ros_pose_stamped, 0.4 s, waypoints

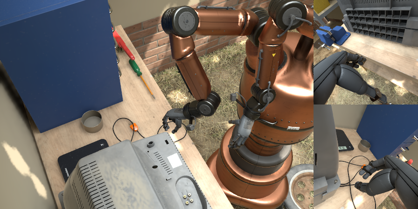R 360 -396 189, 31 -9 -95, -25 -97 1, 16, tips 13 25 104, 19 53 106, 5 54 105, -8 34 55. L 290 -171 166, -7 -45 -89, -94 -27 21, 81, tips 13 10 103, 18 -89 104, 3 -89 105, -11 -90 102. Camera 1044 -200 1384, -53 -20 -82, -33 94 -1
right_pose: {position: {x: 0.3599, y: -0.3961, z: 0.1894}, orientation: {x: 0.979, y: -0.126, z: 0.160, w: 0.024}}
right_gripper: {position: 0.0156}
right_thumb: {thumb_x: 0.0128, thumb_y: 0.0253, thumb_z: 0.1044}
right_index: {index_x: 0.0194, index_y: 0.0532, index_z: 0.1056}
right_middle: {middle_x: 0.0054, middle_y: 0.0538, middle_z: 0.1053}
right_ring: {ring_x: -0.0084, ring_y: 0.0338, ring_z: 0.0552}
left_pose: {position: {x: 0.2900, y: -0.1707, z: 0.1661}, orientation: {x: 0.789, y: -0.568, z: 0.107, w: 0.209}}
left_gripper: {position: 0.0806}
left_thumb: {thumb_x: 0.0126, thumb_y: 0.0103, thumb_z: 0.1033}
left_index: {index_x: 0.0178, index_y: -0.0890, index_z: 0.1043}
left_middle: {middle_x: 0.0034, middle_y: -0.0895, middle_z: 0.1053}
left_ring: {ring_x: -0.0106, ring_y: -0.0901, ring_z: 0.1021}

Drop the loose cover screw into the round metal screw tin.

right_pose: {position: {x: 0.4029, y: -0.3969, z: 0.1366}, orientation: {x: 0.979, y: -0.125, z: 0.160, w: 0.024}}
right_gripper: {position: 0.0158}
right_thumb: {thumb_x: 0.0129, thumb_y: 0.0249, thumb_z: 0.1044}
right_index: {index_x: 0.0194, index_y: 0.0531, index_z: 0.1056}
right_middle: {middle_x: 0.0054, middle_y: 0.0543, middle_z: 0.1055}
right_ring: {ring_x: -0.0084, ring_y: 0.0338, ring_z: 0.0553}
left_pose: {position: {x: 0.2898, y: -0.1707, z: 0.1662}, orientation: {x: 0.789, y: -0.568, z: 0.106, w: 0.209}}
